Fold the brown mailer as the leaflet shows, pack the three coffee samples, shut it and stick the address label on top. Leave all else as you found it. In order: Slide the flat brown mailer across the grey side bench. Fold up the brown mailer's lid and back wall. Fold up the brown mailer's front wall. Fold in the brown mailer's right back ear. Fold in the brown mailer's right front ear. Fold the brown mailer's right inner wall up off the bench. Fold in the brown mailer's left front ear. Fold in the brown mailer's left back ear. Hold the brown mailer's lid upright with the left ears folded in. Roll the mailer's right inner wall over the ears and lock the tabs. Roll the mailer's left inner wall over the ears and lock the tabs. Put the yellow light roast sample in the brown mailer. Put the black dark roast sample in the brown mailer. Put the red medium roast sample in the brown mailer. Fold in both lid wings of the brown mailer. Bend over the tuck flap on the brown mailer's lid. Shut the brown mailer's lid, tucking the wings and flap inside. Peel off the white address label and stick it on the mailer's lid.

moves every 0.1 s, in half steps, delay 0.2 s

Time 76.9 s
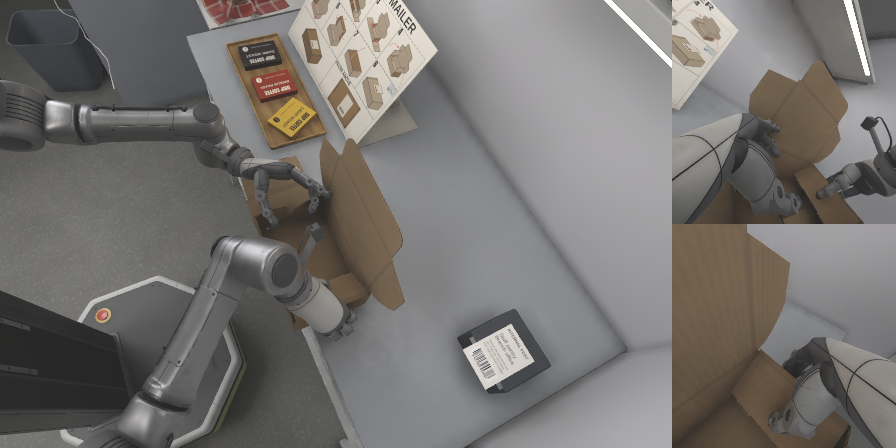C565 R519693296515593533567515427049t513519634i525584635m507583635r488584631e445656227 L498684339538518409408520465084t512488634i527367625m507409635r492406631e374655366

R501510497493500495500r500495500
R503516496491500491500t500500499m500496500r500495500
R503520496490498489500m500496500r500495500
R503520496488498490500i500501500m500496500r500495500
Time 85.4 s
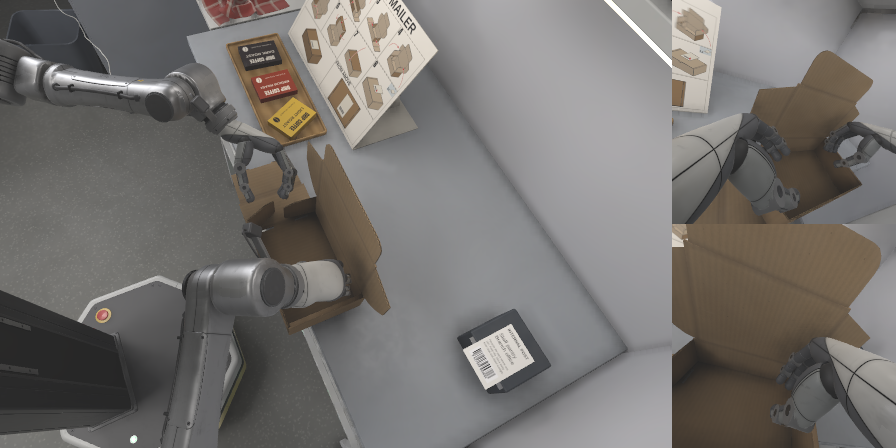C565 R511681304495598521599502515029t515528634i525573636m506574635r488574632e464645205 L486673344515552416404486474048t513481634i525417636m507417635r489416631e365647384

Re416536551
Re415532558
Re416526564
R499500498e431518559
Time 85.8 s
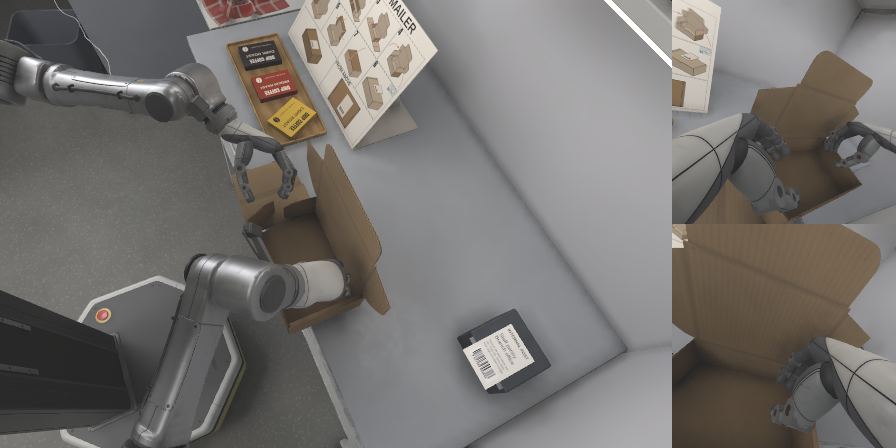C565 R510681304495598521599502515029t515528634i525573636m506574635r488574632e444654216 L486673344515552416404486474048t513481634i525417636m507417635r489416631e365647384

Re463508534
hold
hold
R499502498500486500500 L490502516514500506500
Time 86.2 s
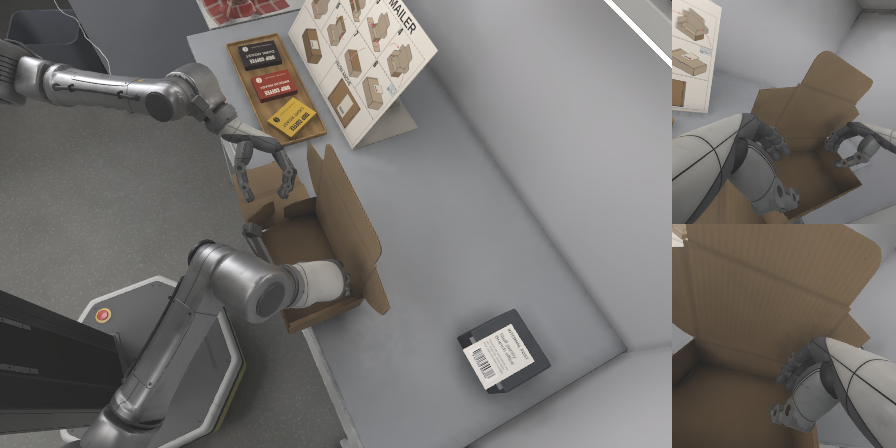C565 R510681304495598521599502515029t515528634i525573636m506574635r488574632e435657223 L486673344515552416404486474048t513481634i525417636m507417635r489416631e365648384

R498504501500470500500 L482504536529500513500
R499506503500464500500 L479504544531500513500
R500508500502464499500 L479504544531498513500
R500510500501464502500 L474508533530490507500
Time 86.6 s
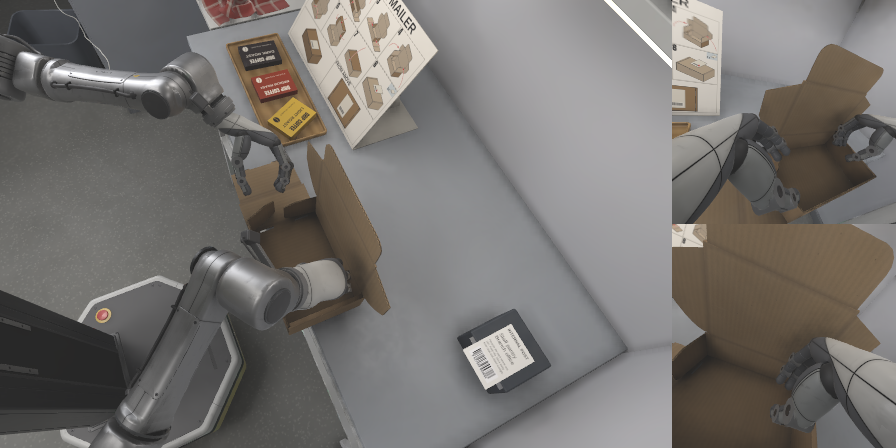C565 R510682305492598519595502532029t515528634i525573636m506574635r488574632e440655218 L483675351511566426405484472048t513481634i525417636m507417635r489416631e364646387

R500512500501464502500 L470510520529482499500
R500518500500464504500 L466512513526478494500
R500522500498462505500 L464512513525478492500
R503524501498462505500 L464514513525476492500
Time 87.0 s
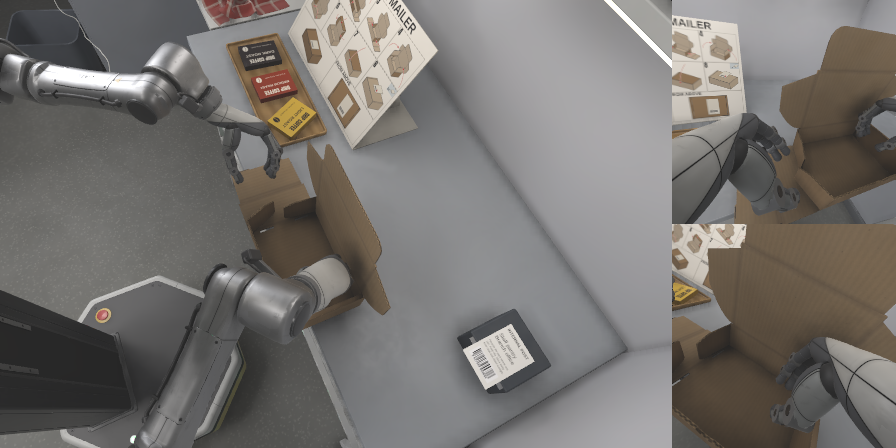C565 R510685305487598516584502554029t515528634i525573636m506574635r488574632e447653211 L478677357516579440409488460048t513481634i525417636m507417635r489416631e360647384

R504524500498468505500 L466516513526476494500
R502512499499480503500 L466516513526476494500
R499502498 L466514513525476492500
L465514511525476492500
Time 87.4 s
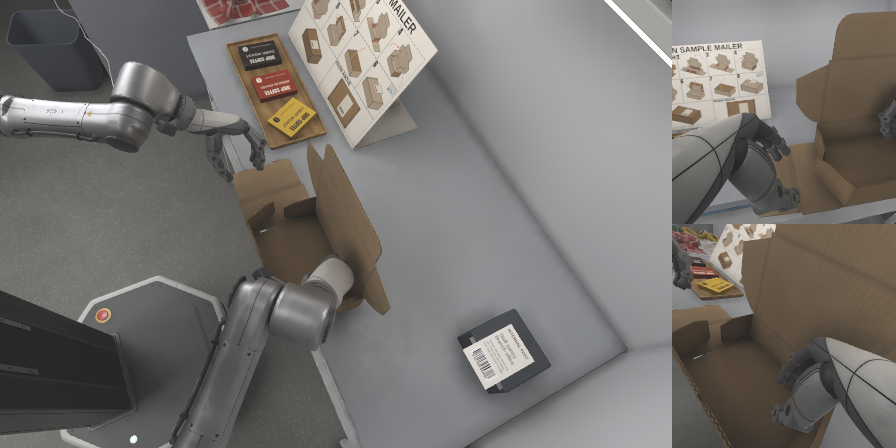C565 R511691305480597510567507574029t515528634i525573636m506574635r488574632e460647205 L470681362531588463419504442048t513481634i525417636m507417635r489416631e347651362

L465516511526474494500
L471518510526474494500e481496400
L479518508526474494500e488494414
L485520505524474495500e499492418
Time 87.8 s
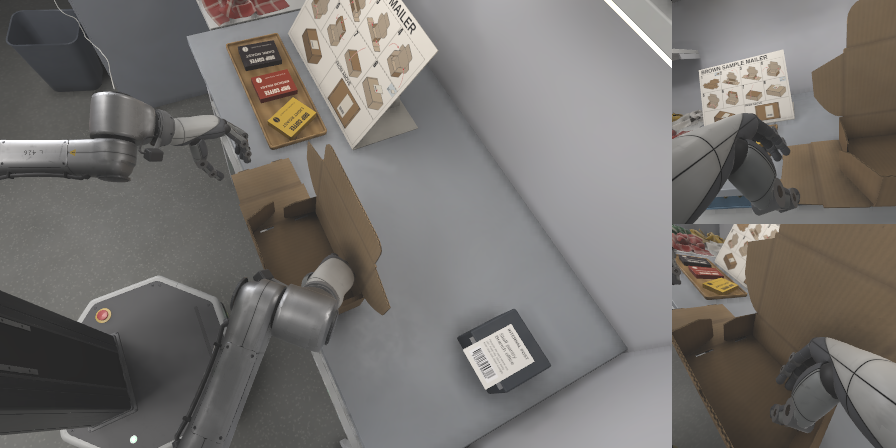C565 R510690305480597510567506574029t515528634i525573636m506574635r488574632e460647205 L464684366539591483430518431048t513481634i525417636m507417635r489416631e341651345

L488520504523474493500e508492418
L489520501523474493500e513492424
L491520500521472494500e517496440
L491522500521472494500e517498467
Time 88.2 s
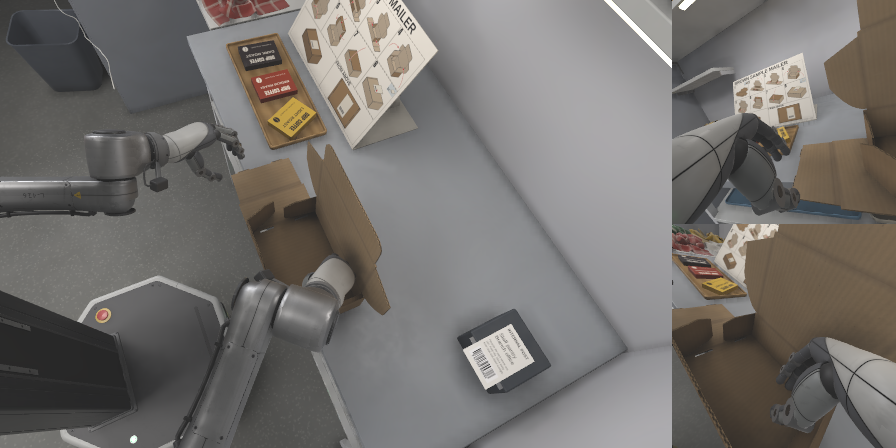C565 R511691305480597510567507574029t515528634i525573636m506574635r488574632e460647205 L462688368544589511447536423048t513482634i525417636m507417635r489416631e341649324

L492522502522474496500e514504497
L493522504522476496500e516510519
L494518505521476494500e520514526
L495510503513486496500e513510518
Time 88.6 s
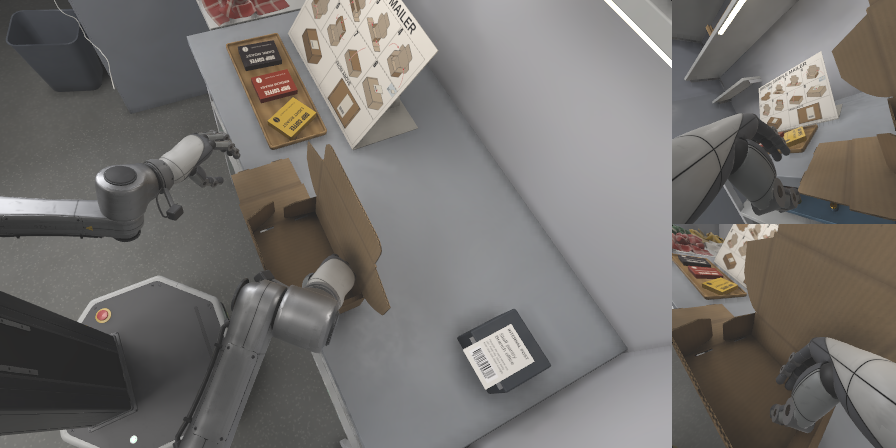C565 R511691305480597510567506574029t515528634i525573636m506574635r488574632e460647205 L460693370542584535465551421048t513482634i525417636m507417635r489416631e344650322

L497504499504496498500e505504506
Le503500501
hold
L498498501
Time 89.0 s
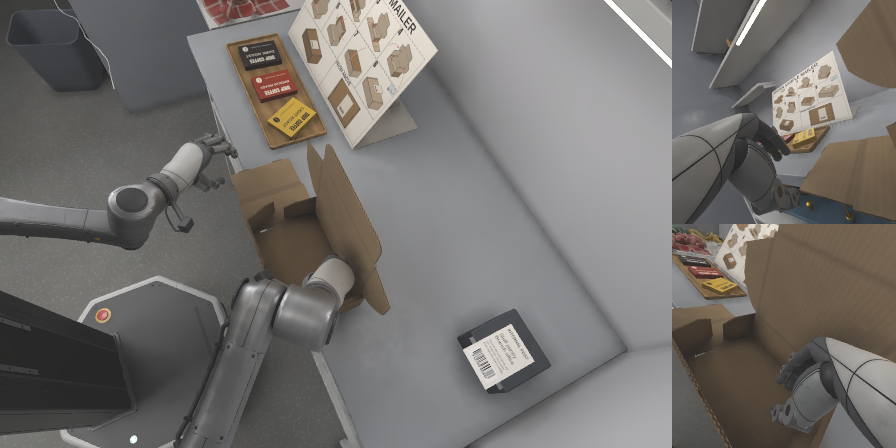C565 R511690305480597510567506574029t515528634i525573636m506574635r488574632e460647205 L460694370542580542471556422048t513482634i525417636m507417635r489416631e346651324

hold
hold
R496498502
hold
hold
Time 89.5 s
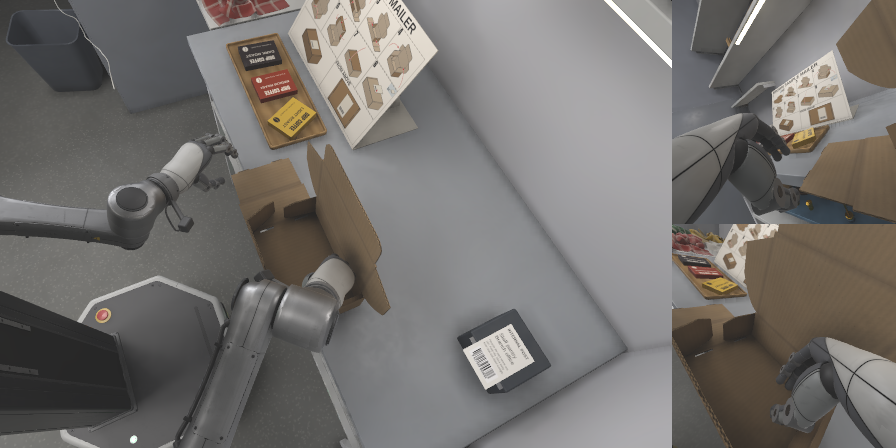C565 R511691305480597510567507574029t515528634i525573636m506574635r488574632e460647205 L460694370542580542471556422048t513482634i525417636m507417635r489416631e346651324

hold
R498536496 L506498486492510506500e496500511
R499568494 L514496470484520513500e493502521
R497558495 L519494462480526514500e494504528
R496532497 L519494462480526514500e497506535
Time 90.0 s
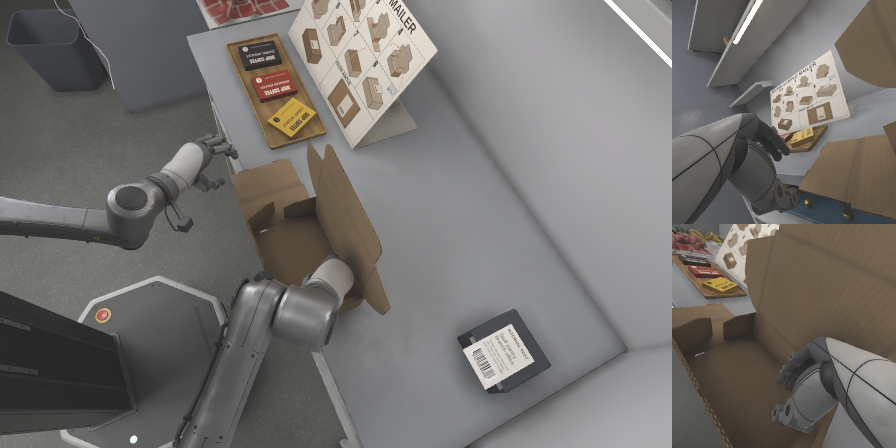C565 R510694305480597510567507574029t515528634i525573636m506574635r488574632e459648206 L460694369541582539468553422048t513482634i525417636m507417635r489416631e346651325

R495526498 L519494462480526514500e504506547
R495532498 L521496461480526514500e511508557
Rm500503503r500504502 L521496462480526514500e517510565
R492530493m500505504 L520498463481526516500e521510570
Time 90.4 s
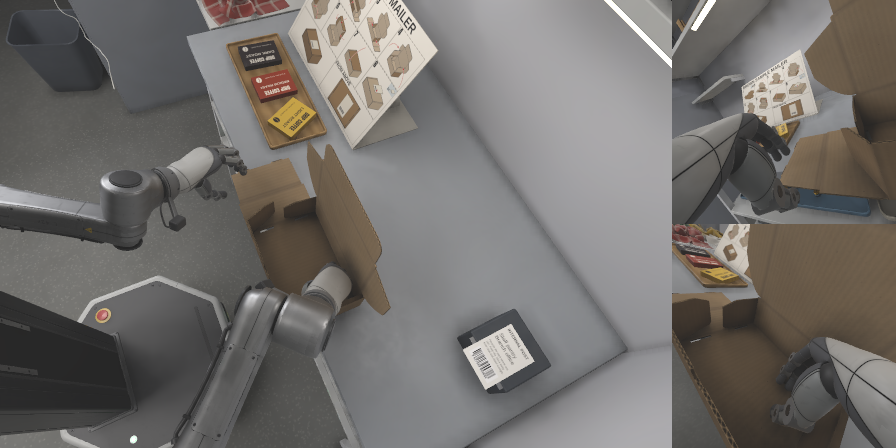C565 R511701305481598511567505574028t515528634i525573636m507571633r489571630e457648206 L464694360537591519448537423048t513482634i525417636m507417635r489416631e345652333

Rm500506504r500506503 L520500463483528520500e528510560
Ri500501500m500507505r500507503 L517500462486528521500e532508546
Rm500508505r500508504 L515498463487528520500
Rm500508506 L516498465489528519500
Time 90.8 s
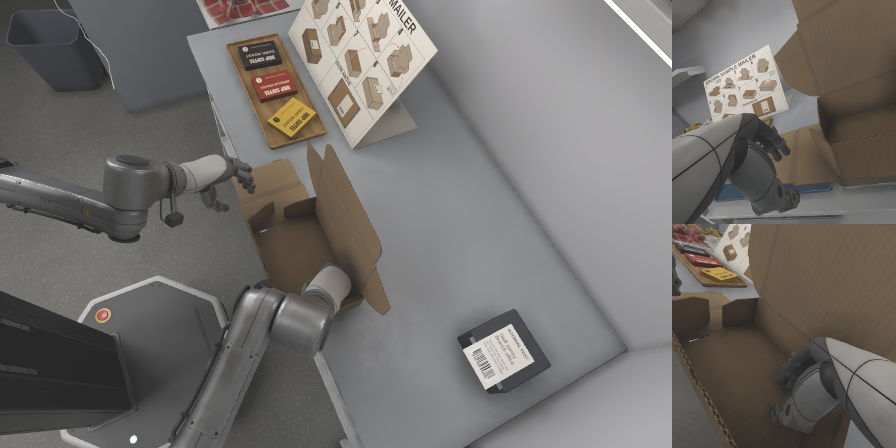C565 R511701305483598511567503574027t515528634i525573635m507570632r489570629e457649207 L468694351528596499429520432048t513482634i525417636m507417635r489416631e350654346

Rm500509506r500509504 L524498472492524515500
Rm499510506r500510505 L531496478494520510500
Rm499511506r499511505 L533496481496518506500
Rm499511507r499512505 L532496479496518506500
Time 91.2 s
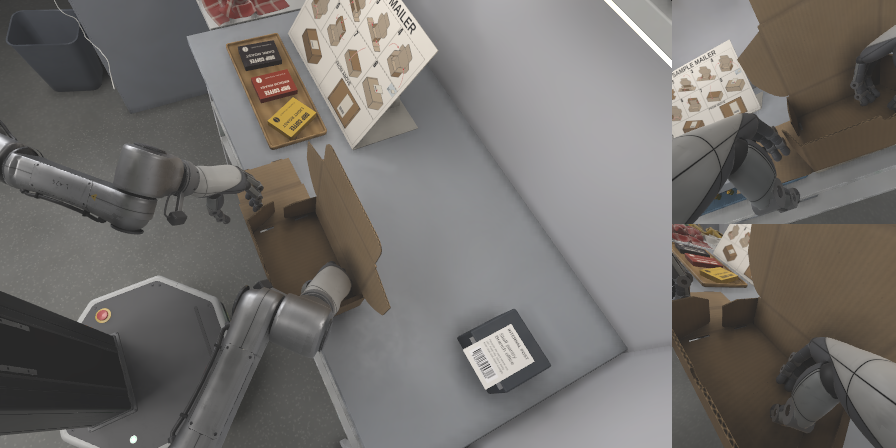C565 R511701305483598511567503574028t515528634i525574635m507570633r489570629e457649206 L471694343514598488415505447048t513482634i525417636m507417635r489416631e358655354

Rm499512506r499513505 L527496469497520504500
R495532494m500513506r500514504 L519498457499520503500
L505500453500518500500
R495532494498500510500m500514506r500515504 L493500454500516500500
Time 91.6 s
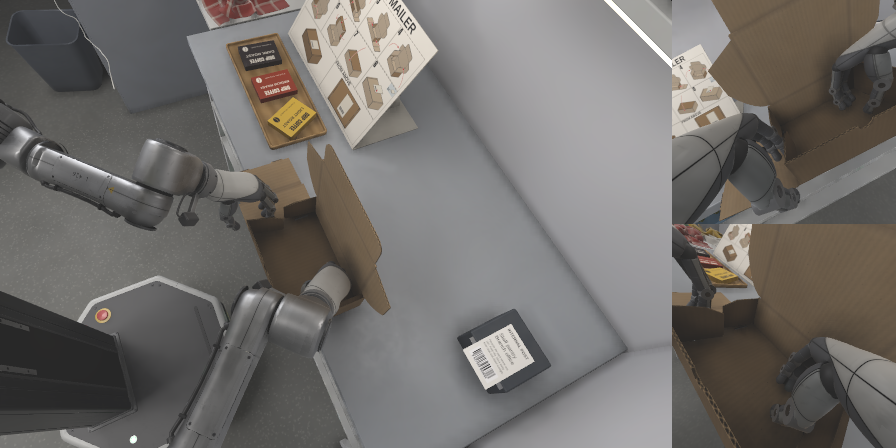C565 R511701305484598511567503574028t515528634i525574635m506571634r488570631e456649206 L477694337507598484409501460048t513482634i525417636m507417635r489416631e367656358

Rr500516504 L485500465498512501500e492500506
Rm499515506 L483500475498510501500
Rr499517504 L491500487
Rm499515506 L501502502500500500500i500501499
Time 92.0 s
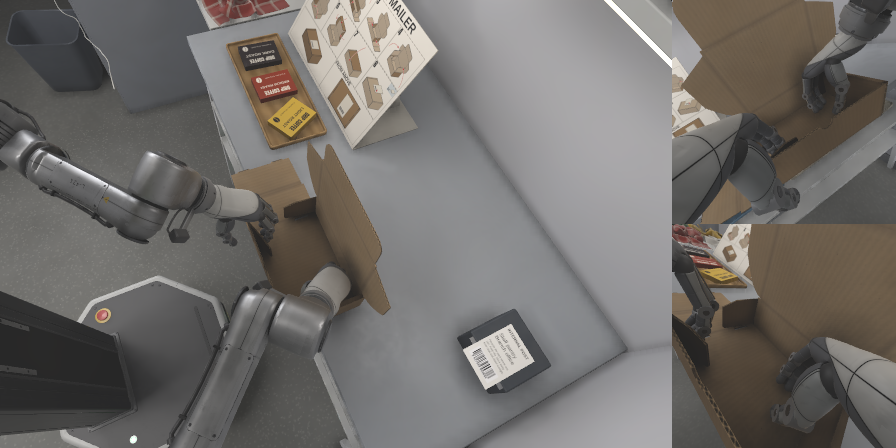C565 R511701305483598511567503574028t515528634i525574635m507571634r489571631e456649206 L476694327505599484404500471048t513482634i525417636m507417635r489416631e368656358

Rm499516506r500517504 L515502535500490500500
Rr500518504 L524500566500480500500i500503499
Rm500516506 L510500569501472497500
Rr500518503 L489502555502468495500i500501500
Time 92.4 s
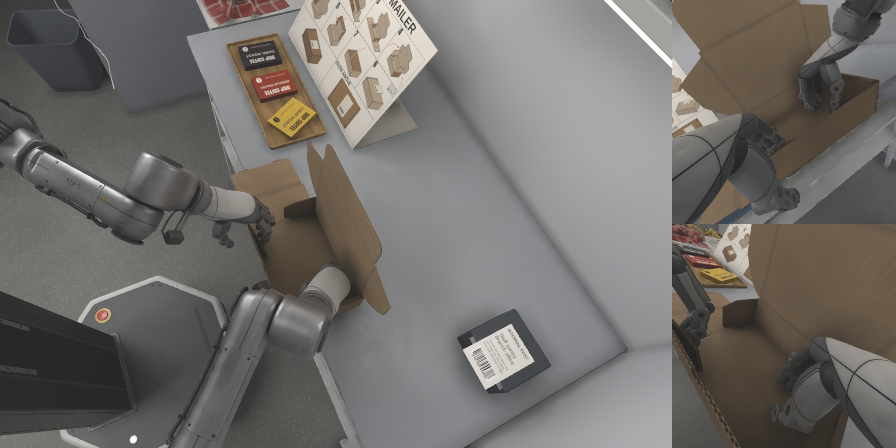C565 R511700304483598511567503574029t515528634i525574635m506572635r489572631e456649206 L476694331506599484405501468048t513482634i525417635m507417635r489416631e367656359

Rm499517506 L477502543505468488500i500500501
Rr499519503 L474502538508470485500i500499501e446494464
L473502536509472482500e446492464
Rr499518503 L475504535509472482500e448492459
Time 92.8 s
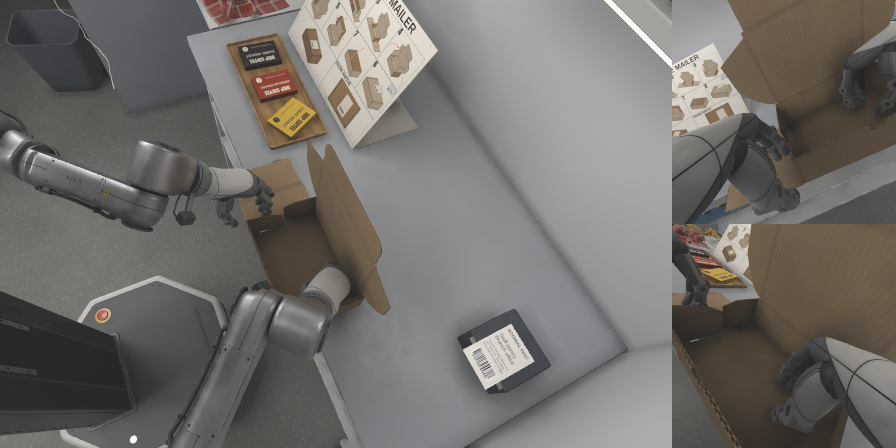C565 R511700304483598511567503574029t515528634i525574635m507572635r489573631e456649206 L475693341513598487414505450048t513482634i525418635m507417635r489416631e361656355

L475504535512472483500e455492460
L478502536514474484500e464492478
Rm500516506 L480504537517474485500e475492495
L483504538518474487500e482494491
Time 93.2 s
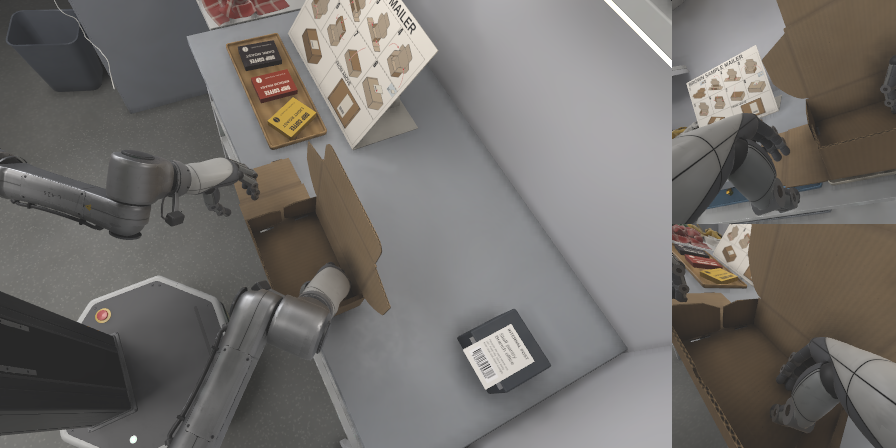C565 R511700304483598512567503574029t515528634i525574635m506573635r489574631e456649206 L469693350528596498428520434048t513482634i525417636m507417635r489416631e350654347

Rm500516506 L484506535518474487500e486496480
L484506535518474487500e490498480
L484506535518474487500e497500499
L487504536518474487500e506502517
